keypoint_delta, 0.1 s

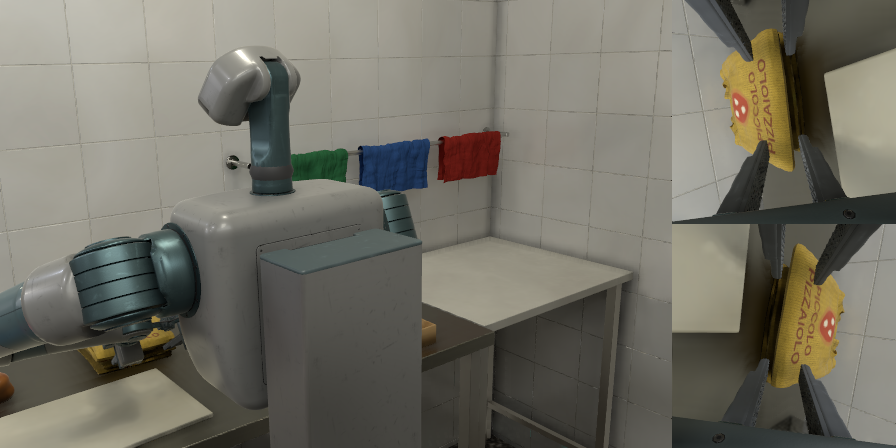R -427 634 1495, -57 56 61, -34 -83 44, 40. L -528 634 1417, -43 56 71, 34 83 -45, 40. Base. Camera 710, -1 24 97, 100 2 0

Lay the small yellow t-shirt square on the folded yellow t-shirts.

R512496484500500501500500501 L511495485 B500500500
